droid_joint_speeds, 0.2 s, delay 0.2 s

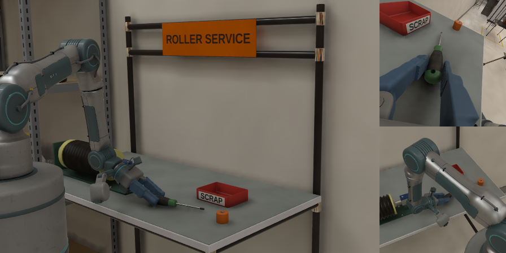R joints -3 68 102 -77 61 -12, 513 -189 24, -7 -86 -51, -100 8 1, 33. Torso joints 352. Base. Camera -959 -972 573, 90 40 -18, 40 -92 -2

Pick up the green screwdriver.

[-0.03, -0.39, -0.10, 0.62, -0.06, -0.54, 1.00, 0.000, 0.000, 0.000, 0.00]
